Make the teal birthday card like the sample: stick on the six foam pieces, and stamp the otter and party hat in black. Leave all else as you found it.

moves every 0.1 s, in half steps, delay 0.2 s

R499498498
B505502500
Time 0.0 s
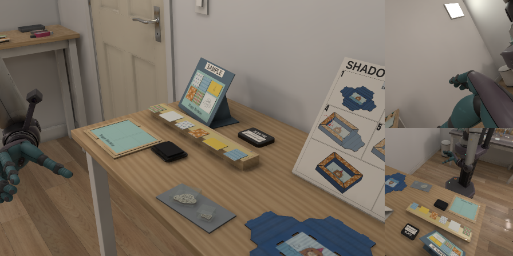C525 R431598405579522443451465420096t515488623i521606624m504606625r487607622l472604602e389516436

B517507500
B533513500
B543517501
R504504500 B544517501
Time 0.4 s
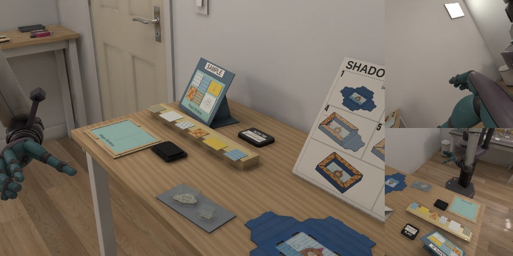C525 R434598407579522443451466420096t515488623i521606624m504606625r487607622l472604602e391516437

B536513500
B520507500
hold
hold
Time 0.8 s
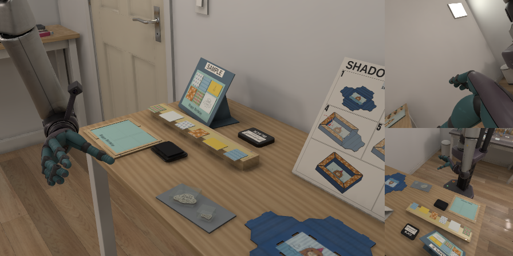C525 R448599418579523443452465420096t515488623i521606624m504606625r487607622l472604602e406516448

hold
hold
hold
hold
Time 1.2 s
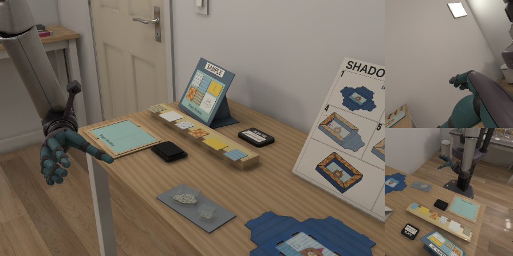C525 R448598417579522443452465420096t515488623i521606624m504606625r487607622l472604602e406515449

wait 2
Rm500498500
Ri498500500m500481499r500489501l500498501
Ri496500500m500456485r500458494l502476507
Ri495500500m502444462r502436467l506446496
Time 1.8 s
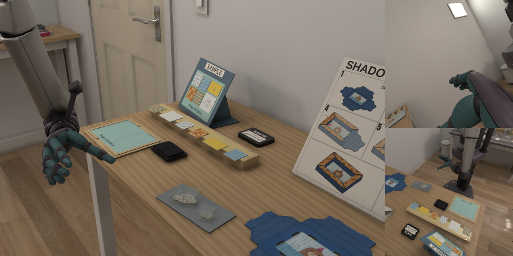C525 R449598418579522443452465420096t515488623i521606624m504606625r487607622l472604602e407516449

Rm502458456r503448447l507438468
Ri498500500m502481468r502475456l504461454
Rl502488462
Rm500499493
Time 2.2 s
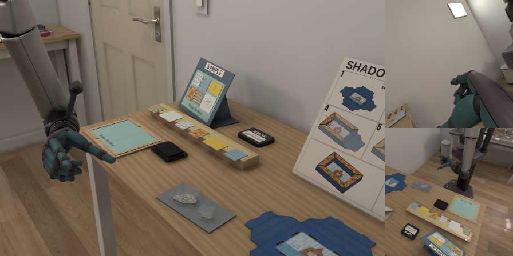C525 R449598418579522443452465420076t515488623i517605624m505553600r488551604l476564606e407516449

Rt500501500i500499500m500500495r500501495l501501494
R498500501507506495500t500511501i499489501
R499498503516514487500t500514501i500488501l500500499
R499498507528524478500t500515501i500485501
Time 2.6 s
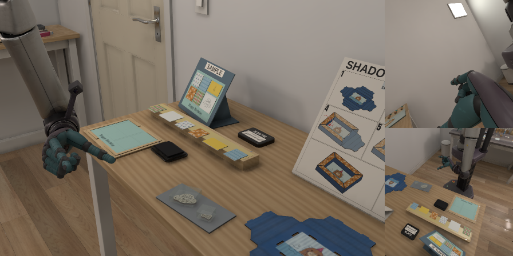C525 R449598418579522443452465420071t515488623i516605624m506543576r490539570l479539561e407516449

R497498510535532470500t500513500i500487500
R498498512540536466500t500513500i500487500
R497498514542538466500t500513500i500488500
R499500518544538465500t500512500i500488500
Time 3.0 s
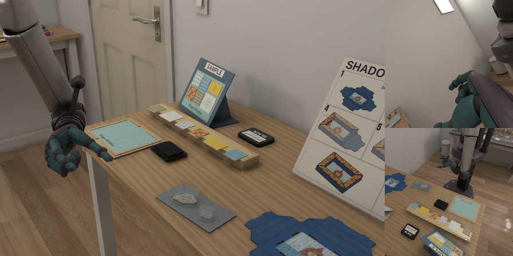C525 R449598419575522437440480422046t515505624i515588625m506544574r490540567l479539560e407514447

R499502524547540466500t500510500i500488500
R501502530547540466500t500509500i500488500
R500504532547538466500t500509500i500495500
R502504536547538466500t500503500i500495500
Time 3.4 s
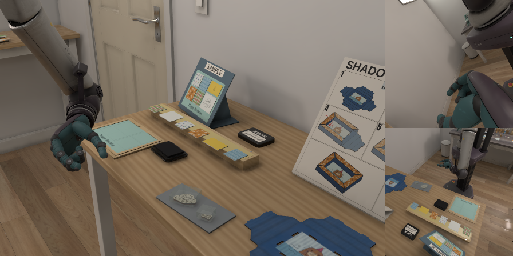C525 R448599422564525428424511436024t515519624i515573625m506543574r490540566l479539560e407511443

R504506542547538468500t500503500
R506506547547538468500t500503499i500496499
R508506551548538470500t501513497i502487496m500500498r500500497l500500498
R507506555548538470500t500504499i500495499m501500500r500500499l501500500
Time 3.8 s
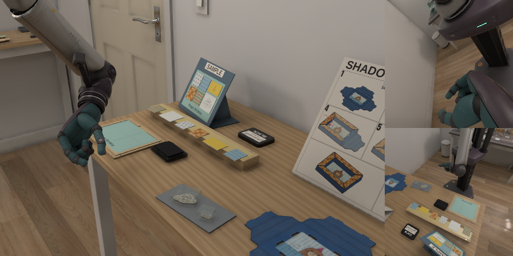C525 R448600428553534422417541461013t515526624i516565626m506543574r490540566l479539560e407507438

R509504559548540470500t501509498i501491498m500500498r500501498l500500498
R512504560548540470500t499495501i498506502m500500501r500500501l500500501
R513504564549540471500t499495502i499507502l500500501
R515504567549538471500t499494502m500500502
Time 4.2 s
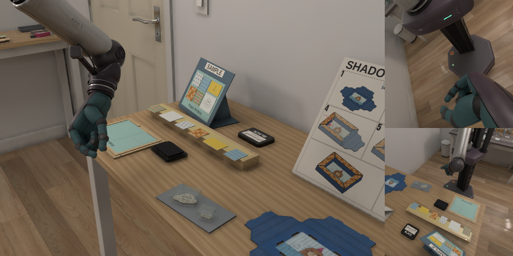C525 R449602437543546423421561493001t516534623i516557624m507543573r490540565l479539559e406503434

R516502571549540471500
R518502575550540473500
R518502577550540473500
R520500576550540475500
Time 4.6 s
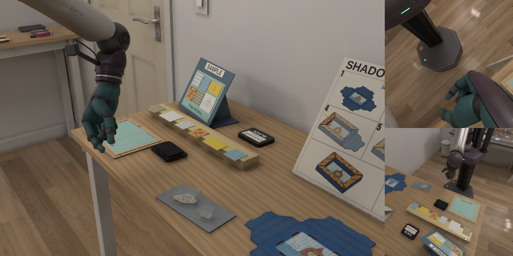C525 R451603447536558427432570523009t515529624i515563625m506543574r490540566l479539559e405500430

R521500578550540475500
R521500578550542475500
R522502580550542475500
R521502578551542477500
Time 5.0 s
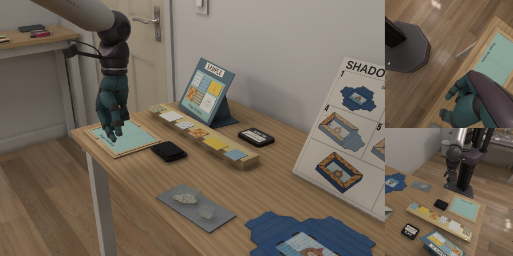C525 R454604462529574440455566559010t515529625i515564626m506543575r490540566l479539559e403498426

R521504578551542477500
R521506578551542477500
R521508578552542479500
R520510576552542479500
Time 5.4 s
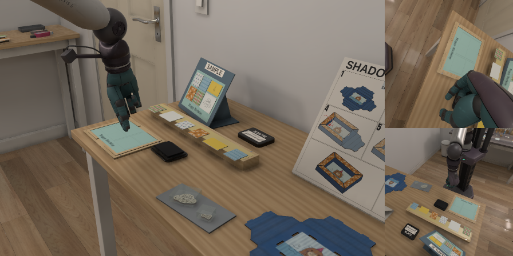C525 R458605476527585455480550584010t515529625i515564626m506543575r490540566l479539559e402496425

R519512572553542481500
R518516570553540481500
R517518569553540481500
R514518566553540483500
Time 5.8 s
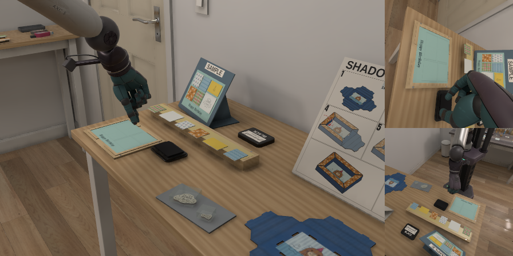C525 R461607488529592472504528596010t515529625i515564626m506543575r490540566l479539559e401496425

R513518564553538483500
R512518560556538484500e539530521
R512518556556536484500
R514516550558536483500
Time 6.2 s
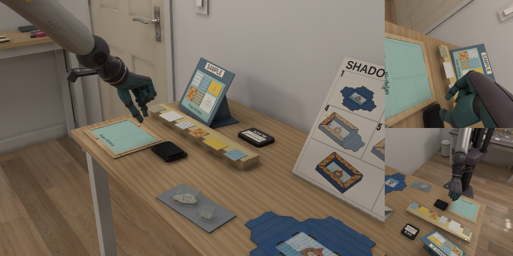C525 R464610500534594492528498596010t515529625i515564626m506543575r490540566l479539559e402499429

R513514547559534485500
R511512543560532484500
R512512540560530484500
R510510535558526483500
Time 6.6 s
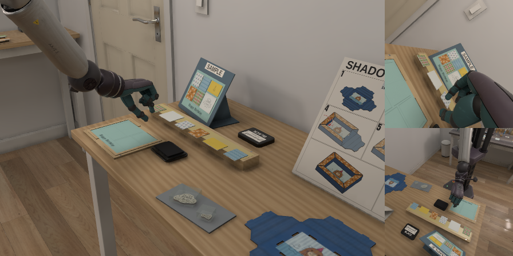C525 R467613511542590514545466583010t515529625i515564626m506543575r490540566l479539559e410505433

R507510527554524484500
R506508519548520485500
R504506516540516488500
R504504509529510491500
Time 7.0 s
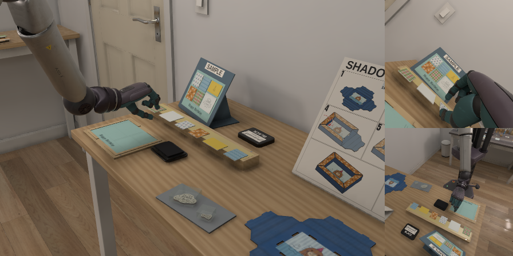C525 R470615519555576535553436556010t515529625i515564626m506543575r490540566l479539559e418516440

R502502504517506493500
hold
hold
R499498498
